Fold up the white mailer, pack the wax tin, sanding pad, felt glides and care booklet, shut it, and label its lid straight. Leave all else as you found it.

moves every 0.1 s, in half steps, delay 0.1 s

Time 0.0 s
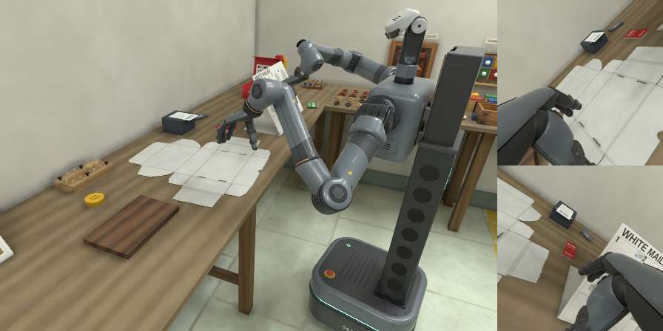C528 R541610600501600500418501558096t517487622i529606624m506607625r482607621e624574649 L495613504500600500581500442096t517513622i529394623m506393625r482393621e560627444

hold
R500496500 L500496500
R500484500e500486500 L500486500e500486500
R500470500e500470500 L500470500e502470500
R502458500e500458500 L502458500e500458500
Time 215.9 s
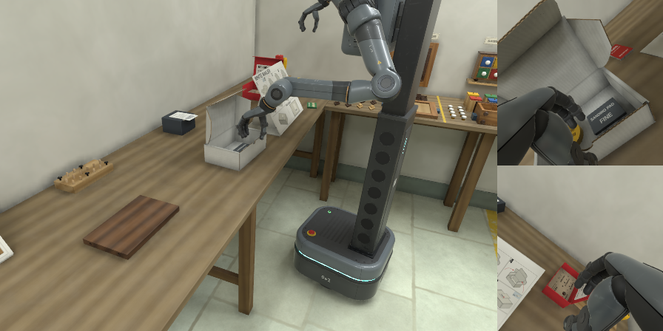C528 R581546727500600500409500541043t517517624i526576625m506577625r485578621e665562708 L508628554500600500588500453049t517486624i527420625m506422625r485422621e614569522

L503558497t500496500i500505500m500505500r500505500
L500538500t500496500i499506500m500505500r500505500
Lt500496500i499506500m500505500r500505500
Lt500496500i499506500m500505500r500505500
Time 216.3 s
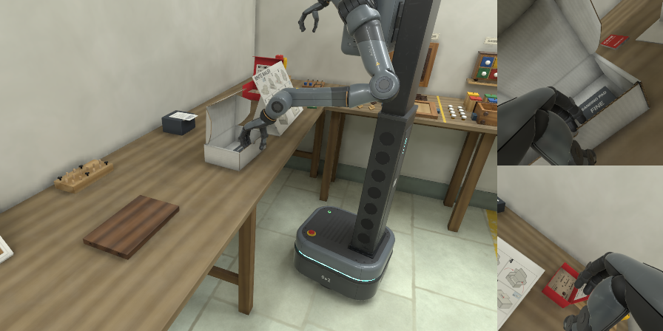C528 R581546727500600500409500541043t517517624i526576625m506577625r485578621e665562708 L508637553500600500589500453038t517482624i526427625m506429625r485428621e614570523

Lt500496500i499506500m500505500r500505500
Lt500496500i499506500m500505500r500505500
Lt500495500i499506500m500505500r500505500
Lt500495500i499506500m500505500r500505500
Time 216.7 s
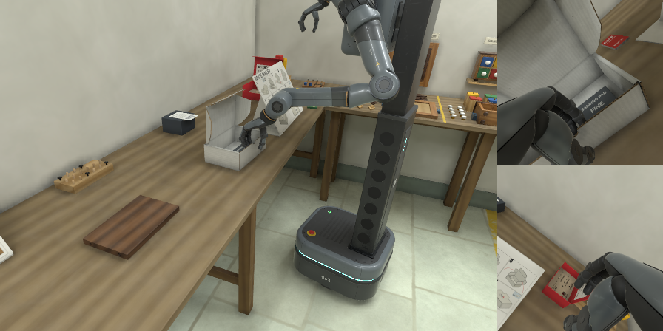C528 R581546727500600500409500541043t517517624i526576625m506577625r485578621e665562708 L508637553500600500589500453027t517477624i525434625m506435625r486434621e614570523

Lt500495500i499506500m500505500r500505500
Lt500495500i499507500m500506500r500505500
Lt500495500i499507500m500506500r500505500
Lt500495500i499507500m500506500r500505500
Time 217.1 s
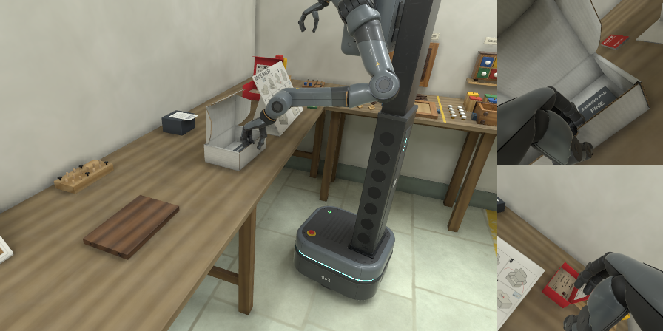C528 R581546727500600500409500541043t517517624i526576625m506577625r485578621e665562708 L508637553500600500589500453014t517472624i525441625m506441625r486440621e614570523

Lt500495500i499506499m500506500r500505500
Lt500495500i500503499m500505500r500505500
Lt500495500i500501499r500505500
Lt500495500r500503500
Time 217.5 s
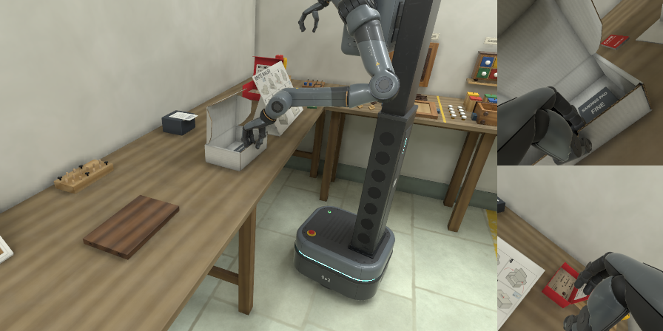C528 R581546727500600500409500541043t517517624i526576625m506577625r485578621e665562708 L508637553500600500589500453002t517466624i524447625m506448625r487446621e614570523

Lt500498499i500501500m500502499r500504500
Lt500493498i500504499m500504498r500502499
Lt501489496i499507498m500505498r500503499
Lt501486495i499507497m500505497r500503499
hold
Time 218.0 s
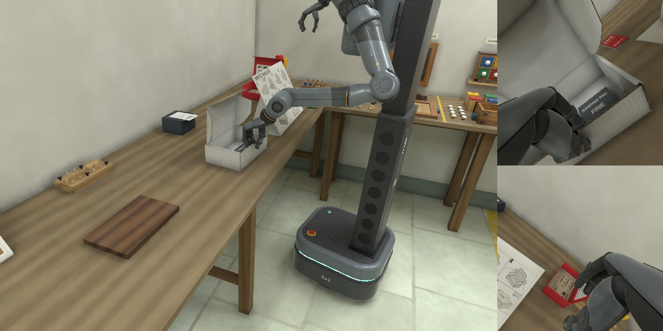C528 R581546727500600500409500541043t517517624i526576625m506577625r485578621e665562708 L508637553500600500588500453000t517465624i524448624m506448625r487449621e614570523

Lm500505498r500503499
hold
L500500498500498500500
L491500486500494500500
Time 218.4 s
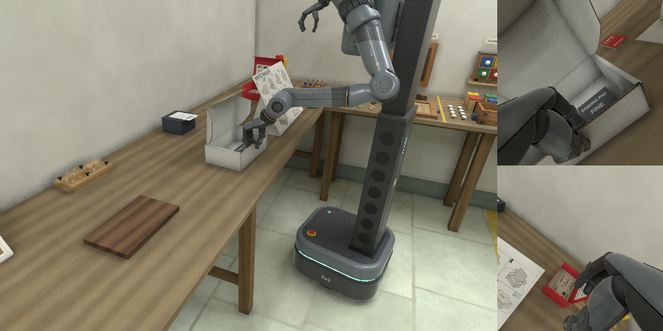C528 R581546727500600500409500541043t517517624i526576625m506577625r485578621e665562708 L508637553500600500588500453000t517464623i524449624m506449625r487449621e614570523

L483500471500488500500
L474500457500482500500e492512512
L469500445500476500500
L466500442500474500500
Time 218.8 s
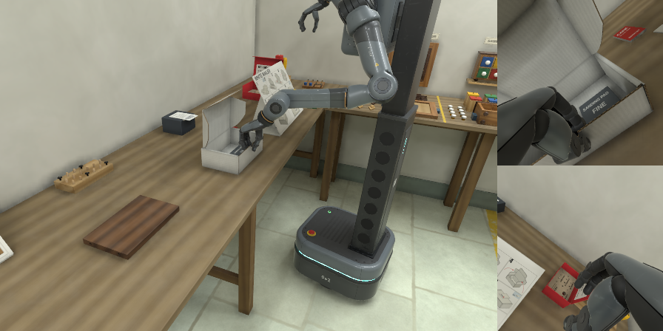C528 R581546727500600500409500541043t517517624i526576625m506577625r485578621e665562708 L504637546500600500593500463000t517464623i524449624m506449625r487449622e613571524

L466500440500476500500
L464500440500476500500
L466500442498476500500
L473500451498480500500
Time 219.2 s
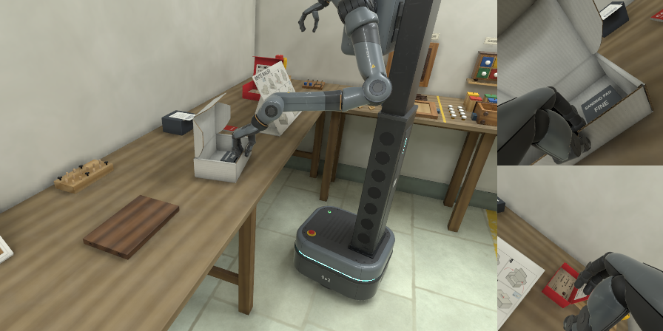C528 R581546727500600500409500541043t517517624i526576625m506577625r485578621e665562708 L496637533500600500598500481000t517464623i524449624m506449625r487449622e608573526

L480500464500484500500
L487500480500490500500
hold
hold
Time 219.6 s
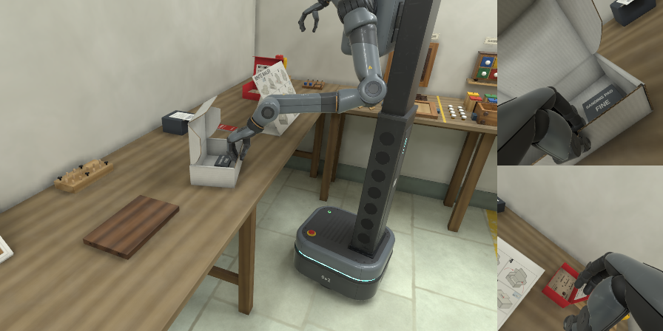C528 R581546727500600500409500541043t517517624i526576625m506577625r485578621e665562708 L492637526500600500600500490000t517464623i524449624m506449625r487449622e604575527

Lt502486496r500504498
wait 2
L502500502
hold
L500500502
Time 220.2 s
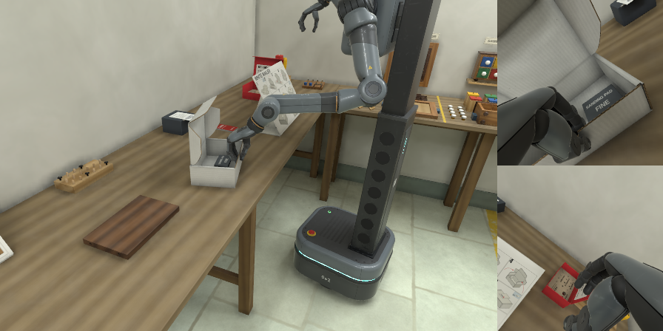C528 R581546727500600500409500541043t517517624i526576625m506577625r485578621e665562708 L493637527500600500599500490000t517464624i524449624m506449625r487449621e605575527

hold
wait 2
Rt500495500i501506500m500505500r500505500 Lt501493498i500503499m500503499r500502499
Rt500489500i501511500m500511500r499510500 Lt500499500i500501500m500501500r500500501
Rt500486500i501514500m500514500r499513500 Lt500501500i500499500m500499500r500499500
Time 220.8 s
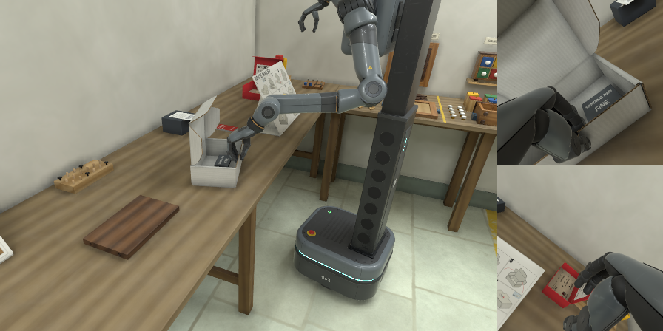C528 R581546727500600500409500541048t517515624i526579625m506579625r484580621e665562708 L493637527500600500600500490000t517464624i524449624m506449625r487449621e605575527

Lt500502500i500498500m500498500r500498500
Lt500502500i500497500m500497500r500497500
Lt500502500i500497500m500497500r500497500
Lt500507499i501490500m500488499r499492499
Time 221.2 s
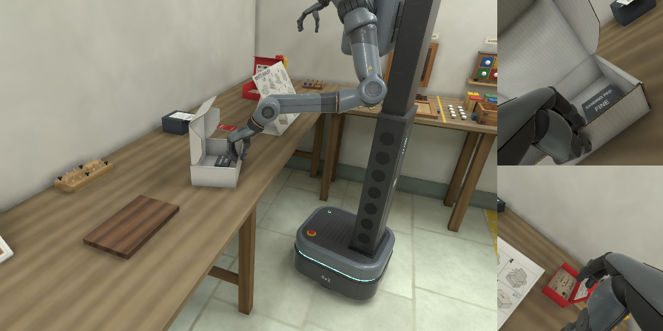C528 R581546727500600500409500541072t517503624i528591625m506591625r483591621e665562708 L493637527500600500600500490004t517467624i524446624m506447625r487447622e605575527

Lt500512499i501485500m500486499r499487499
Lt500516500i502481501m500483500r498483500
Lt500518500i502481500m500483500r498482500
Lt500518500i502481500m500482500r498481500
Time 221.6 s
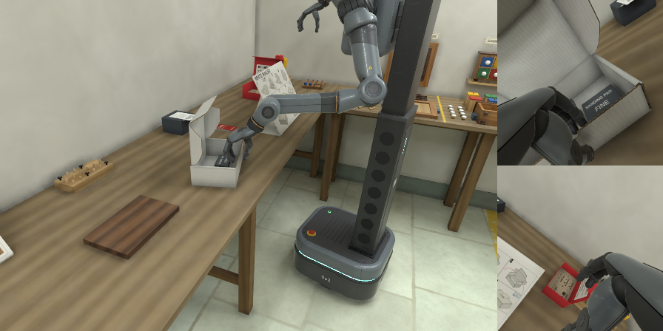C528 R581546727500600500409500541073t517502624i528591625m506592625r483591621e665562708 L493637527500600500600500490028t517477623i525433624m506433625r486435621e605575527

Lt500519500i502482500m500480500r499484501
Li501486500m500484500r498483500
Lt500507500
Lt500501500
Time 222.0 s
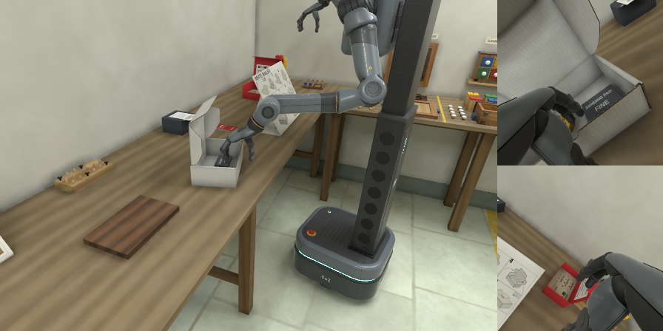C528 R581546727500600500409500541073t517502624i528591625m506592625r483591621e665562708 L493637527500600500600500490073t517499624i527410625m506410625r484413622e605575527

hold
hold
hold
L500482500
L500450502500502500500
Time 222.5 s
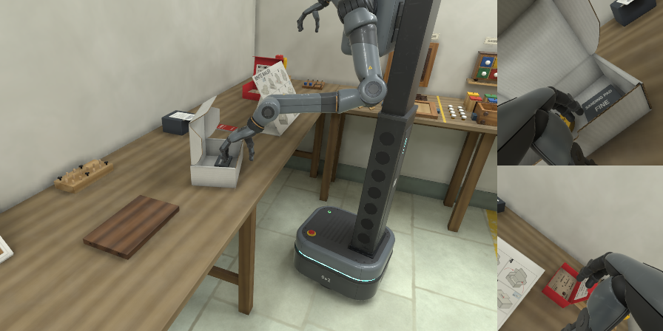C528 R581546727500600500409500541073t517502624i528591625m506592625r483591621e665562708 L493637527500600500600500490077t517500624i528407625m506406625r483406621e605575527

L504426507500508500500
L508416519500516500500
L514426542500524500500
L522452571500532500500
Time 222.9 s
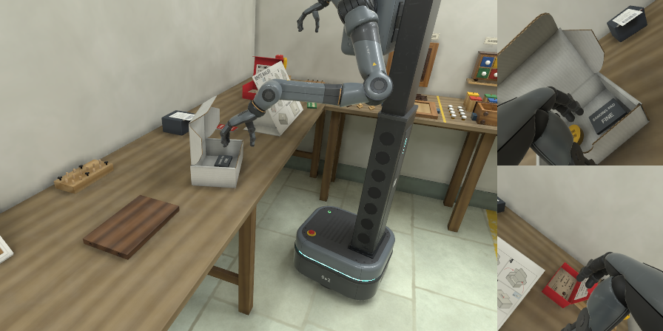C528 R581546727500600500409500541073t517502624i528591625m506592625r483591621e665562708 L494621530499600500598500482077t517500624i528407625m506406625r483406621e607571522

L524472591500536498500
L520480600502538498500
R504524499500498500500 L511486602502536500500
R512566497500494500500 L500490602502534500500
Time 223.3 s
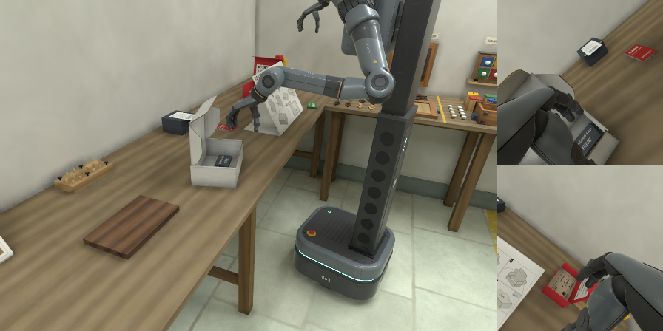C528 R581547727500600500409500540073t517502624i528591625m506592625r483591621e665562708 L498615550500600500590500456077t517500624i528407625m506406625r483406621e607568518

R518594498500490502500 L491496605502534500500
R522602499500490502500 L483500606500534500500e436520514
R522604499500492500500 L479502607500532500500
R518606498498492500500 L475504608502532500500
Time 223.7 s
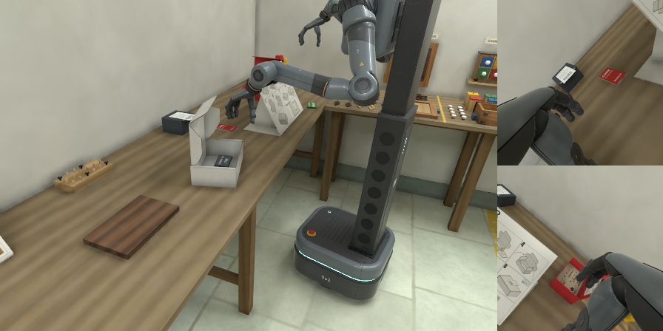C528 R585567726499600500406499534073t517502624i528591625m506592625r483591621e676568696 L496614573500600499575500434077t517500624i528407625m506406625r483406621e596571519

R518604498498490502500 L474506604502532500500
R520604498500490502500 L475506600500532500500
R520602498500490500500 L477506591500532500500
R520602498500490500500 L479506581502534500500
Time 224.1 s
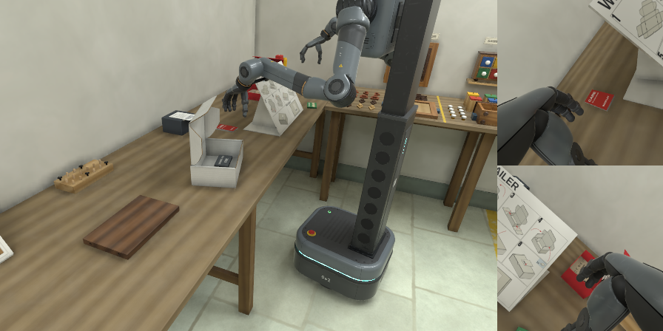C528 R589590726498600499404499528073t517502624i528591625m506592625r483591621e687571683 L490615596500600499557499418077t517500624i528407625m506406625r483406621e578574525

R520602500500490502500 L480508568502536500500
R520602500500490502500 L480510558502536502500
R520602498500492500500e509504469 L480510550502536502500
R520602496500492500500e503506475 L483512541502536500500
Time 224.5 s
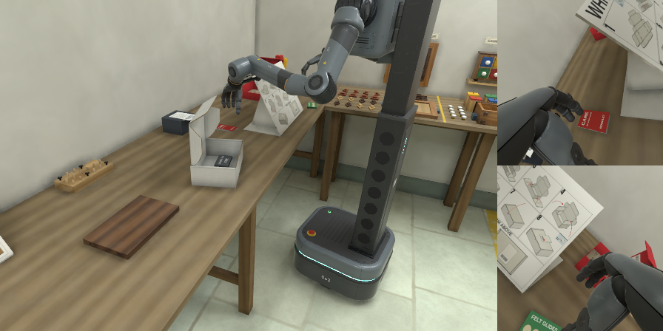C528 R594613726498600499402498520073t517502624i528591625m506592625r483591621e692572675 L486618610500600500533500405077t517500624i528407625m506406625r483406621e563573531

R516604498500494502500e498508482 L484512538502536498500
R508604500500496502500e489512488 L482512539502538500500
R502580502 L482512539502538500500
R500536500500500500500 L482514537502538500500
